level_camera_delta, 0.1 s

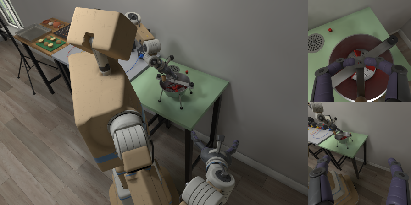R 143 659 462, 16 41 90, 97 12 -23, 126, tips 0 -74 146, 0 74 147. L 40 864 1091, 55 78 30, 47 0 -88, 16, tips 0 17 129, 0 -16 130. Base. Camera 1046, -7 70 71, 99 10 0

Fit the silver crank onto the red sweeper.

R500500500500500500500 L500506500500499499485t500483489i500527482
